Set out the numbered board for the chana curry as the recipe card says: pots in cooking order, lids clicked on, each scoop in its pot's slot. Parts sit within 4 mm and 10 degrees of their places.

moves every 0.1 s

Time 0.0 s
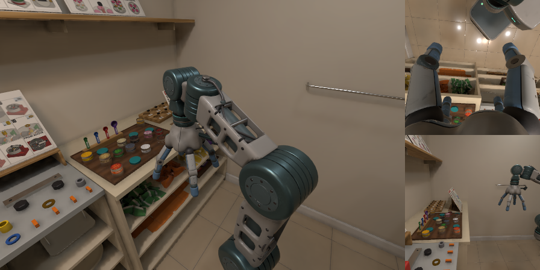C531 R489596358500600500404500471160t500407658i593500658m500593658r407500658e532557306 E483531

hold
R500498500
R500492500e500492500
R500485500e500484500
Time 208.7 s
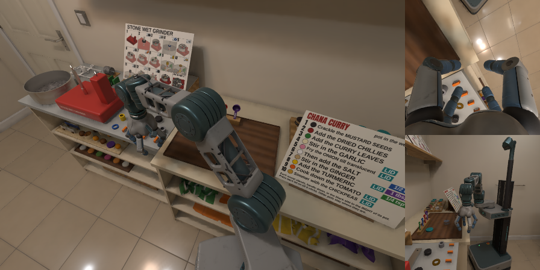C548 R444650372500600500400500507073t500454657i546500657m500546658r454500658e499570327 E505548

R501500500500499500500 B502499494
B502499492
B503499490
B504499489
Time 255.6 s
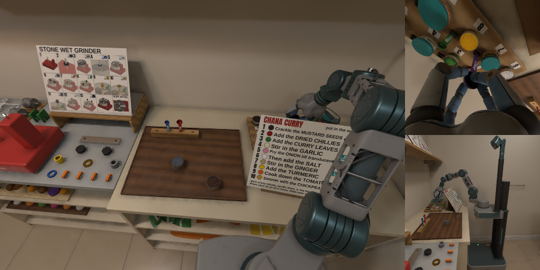C548 R605643403488592536401486502034t500474657i507500656m500527657r472500657e590560316 E505548

R499502501
R500503501
R500504500
R500504500
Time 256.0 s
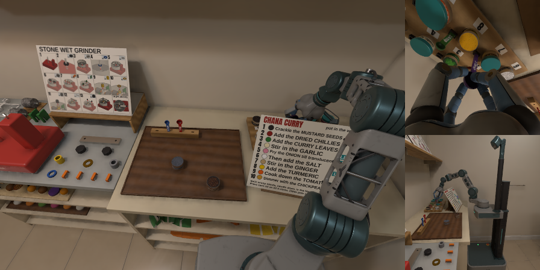C548 R605644404488592536401486502034t500474657i507500656m500527657r472500657e591561317 E505548

R500504499
hold
Rt500512495i492501496m499480491r517501493
hold
hold
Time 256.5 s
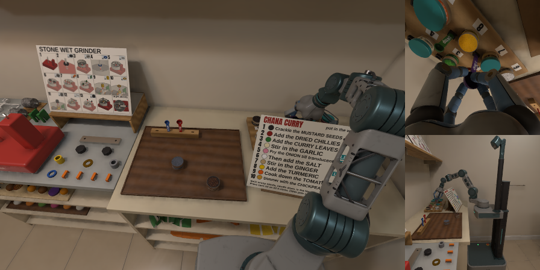C548 R605645403488592536401486502034t500474657i507500656m500527657r472500657e591561317 E505548

R500504500502500500500
R501508500503500500500
R501509500
R500508500501500500500
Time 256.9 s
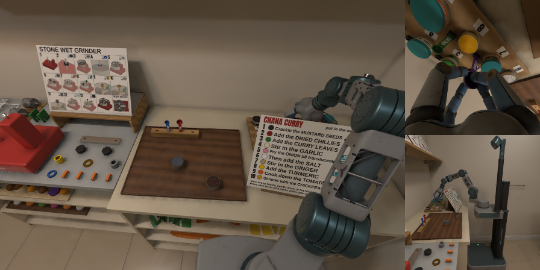C548 R605648404488591538401486502034t500474657i507500656m500527657r472500657e591561316 E505548

R500506500
R500502500
Rt500513494i490501495m499478489r519501491
Rt500515493i488501493m499475488r522501490
Rt500516492i486501491m499473486r524501488
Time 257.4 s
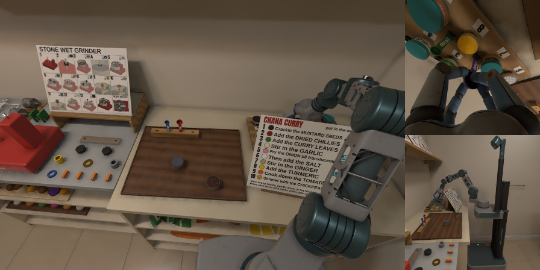C548 R605649404488591539401486501033t500475657i507500656m500527657r472500657e591561317 E505548

Rt500508497i493500496m499486494r512500495
Rt500499500i501500500m500501500r499500500
Rt500498500i503500500m500502500r498500500
Rt500496500i504500500m500504500r496500500
Rt500490500i518500501m500510500r490500500
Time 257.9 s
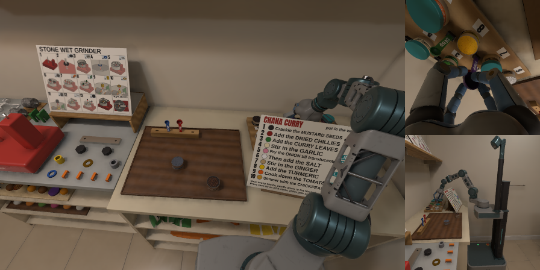C548 R605649403488591539401486501041t500471657i510500656m500531658r468500657e591561316 E505548

Rt500488500i529500501m500511500r488500500
R500500500t500494500i524500501m500505500r493500500
Rm500500499r501500500
R501493498m500498500
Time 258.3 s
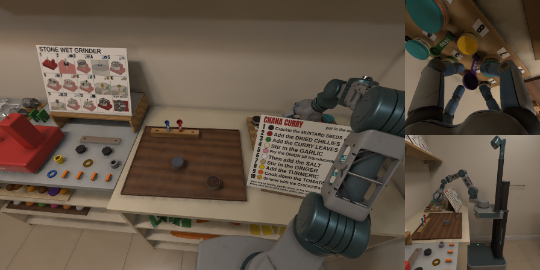C548 R605649403488591539401486501056t500463657i536500657m500538657r461500657e591561316 E505548

R502482493
R496472493
R484469500
R467476510501500499500
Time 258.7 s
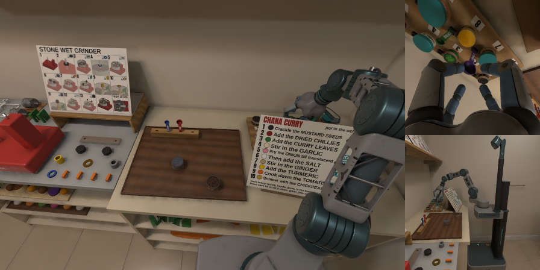C548 R601638403488591539401486502055t500463657i536500657m500537658r463500657e589558312 E505548

R454488516
R446497518501500499500
R445500518501501498500
R445500518
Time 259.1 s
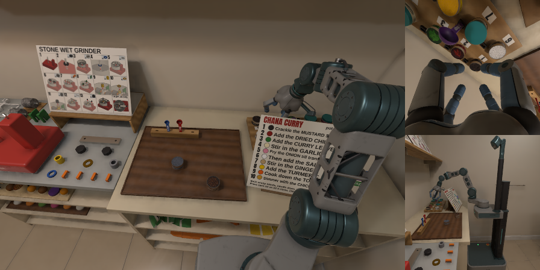C548 R580636410490591541401488502054t500463657i536500657m500537658r463500657e578556314 E505548

R445500518501500498500
R445500518501500498500
R445500516501501498500
R444499513501501498500
